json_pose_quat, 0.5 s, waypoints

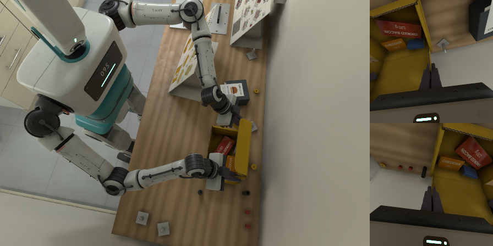R 717 -138 944, 67 15 -73, -23 97 -2, 2. L 681 87 950, 65 4 -76, -7 100 -1, 2. Base. Camera 573 -269 1815, -16 30 -94, 93 37 -4
{"right": {"position": [0.717, -0.138, 0.944], "rotation": [0.364, -0.112, 0.924, 0.035], "gripper": 0.002}, "left": {"position": [0.681, 0.087, 0.950], "rotation": [0.348, -0.034, 0.937, 0.008], "gripper": 0.002}, "base": [0.000, 0.000, 0.000]}

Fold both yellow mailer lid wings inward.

{"right": {"position": [0.688, -0.142, 0.935], "rotation": [0.468, -0.030, 0.883, 0.028], "gripper": 0.000}, "left": {"position": [0.655, 0.077, 0.938], "rotation": [0.468, -0.096, 0.878, 0.042], "gripper": 0.001}}
